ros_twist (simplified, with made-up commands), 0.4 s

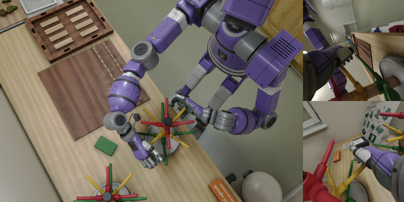R 555 107 145, -64 42 -64, 61 79 -10, 0, tips 64 95 79, 23 80 105, 4 84 111, -13 78 106. L 405 35 145, 81 -46 -37, 49 87 -1, 0, tips 65 -96 80, 23 -81 105, 5 -84 111, -13 -78 106. Base. Camera 817 237 1266, -32 -25 -92, -72 69 6

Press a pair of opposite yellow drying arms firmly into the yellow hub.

right_twist: {linear: {x: -0.011, y: 0.003, z: -0.005}, angular: {x: -0.10, y: 0.01, z: 0.07}}
right_gripper: {position: 0.000}
right_thumb: {thumb_x: 0.000, thumb_y: 0.000, thumb_z: 0.000}
right_index: {index_x: 0.000, index_y: 0.000, index_z: 0.000}
right_middle: {middle_x: 0.000, middle_y: 0.000, middle_z: 0.000}
right_ring: {ring_x: 0.000, ring_y: 0.000, ring_z: 0.000}
left_twist: {linear: {x: 0.013, y: -0.002, z: -0.001}, angular: {x: -0.01, y: 0.01, z: 0.11}}
left_gripper: {position: 0.000}
left_thumb: {thumb_x: 0.000, thumb_y: 0.000, thumb_z: 0.000}
left_index: {index_x: 0.000, index_y: 0.000, index_z: 0.000}
left_middle: {middle_x: 0.000, middle_y: 0.000, middle_z: 0.000}
left_ring: {ring_x: 0.000, ring_y: 0.000, ring_z: 0.000}
cmd_vel: {linear: {x: 0.000, y: 0.000}, angular: {z: 0.000}}
